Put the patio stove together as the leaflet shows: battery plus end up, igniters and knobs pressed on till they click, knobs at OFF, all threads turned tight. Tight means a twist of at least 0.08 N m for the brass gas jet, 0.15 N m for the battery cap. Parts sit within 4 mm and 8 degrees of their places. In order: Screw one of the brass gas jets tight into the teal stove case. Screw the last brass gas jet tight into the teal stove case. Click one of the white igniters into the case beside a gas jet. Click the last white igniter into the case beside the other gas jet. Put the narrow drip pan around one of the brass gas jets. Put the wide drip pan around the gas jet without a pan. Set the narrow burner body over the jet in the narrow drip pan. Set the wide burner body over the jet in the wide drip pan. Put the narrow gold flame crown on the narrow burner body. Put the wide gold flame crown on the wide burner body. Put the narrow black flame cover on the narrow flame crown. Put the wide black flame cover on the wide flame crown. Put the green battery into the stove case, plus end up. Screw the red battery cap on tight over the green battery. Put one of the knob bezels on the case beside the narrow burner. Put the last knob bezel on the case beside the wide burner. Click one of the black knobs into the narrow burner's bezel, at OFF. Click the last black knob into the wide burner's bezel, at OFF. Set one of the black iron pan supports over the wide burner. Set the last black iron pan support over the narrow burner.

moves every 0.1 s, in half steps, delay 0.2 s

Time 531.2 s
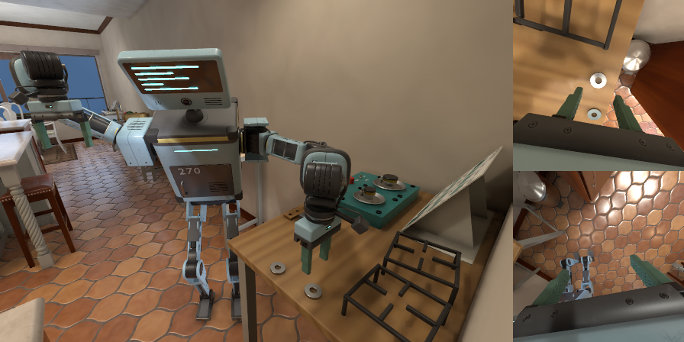C520 R364535415500600500400500496110e314507467 L535597358499600500422499437056e554554432

hold
hold
L500516500
L500534500
L502550500
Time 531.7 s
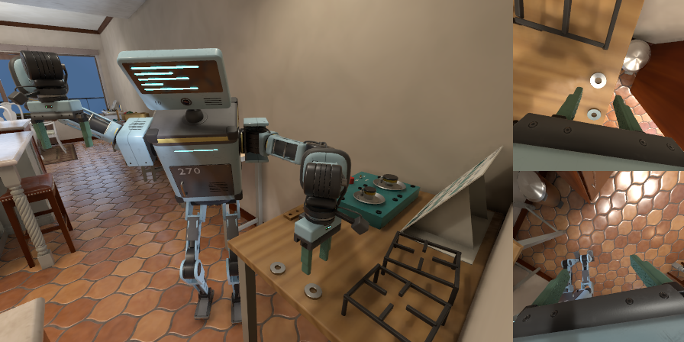C520 R364535415500600500400500496110e314507467 L535597358499600500422499437056e554554432

L502556500
L500552500
L500544500
L500532500
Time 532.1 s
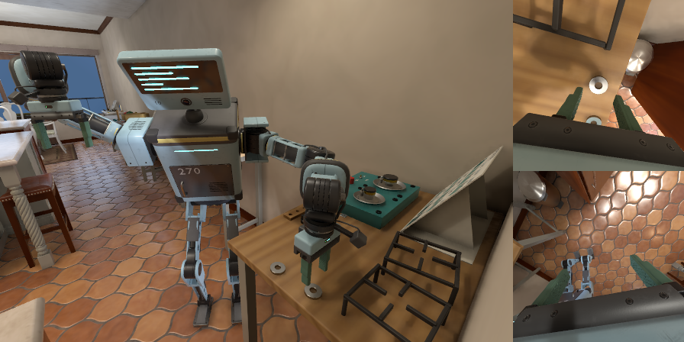C520 R364535415500600500400500496110e314507467 L535606358499600500422499437056e555559432

L500520500500502500500
L500510500
hold
L500502500
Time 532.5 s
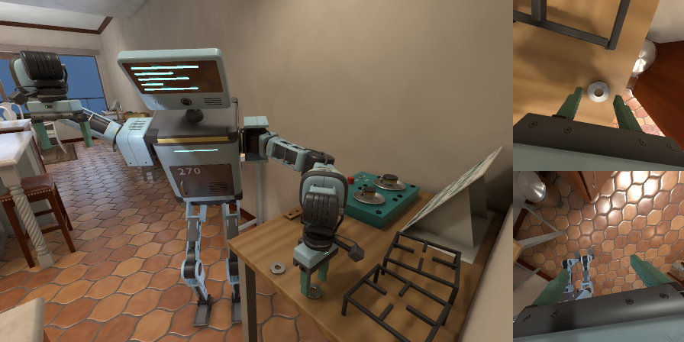C520 R364535415500600500400500496110e314507467 L535614358499600500422499438056e555562433

hold
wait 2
L500508500
L498518500
L498520502
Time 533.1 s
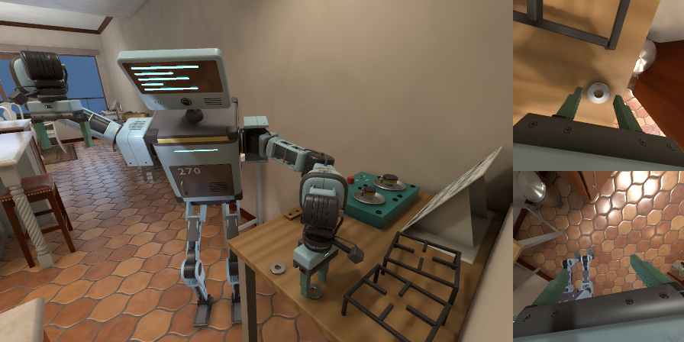C520 R364535415500600500400500496110e314507467 L535614358499600500422499438056e555563433

L500514502
hold
hold
L500500498500500500460
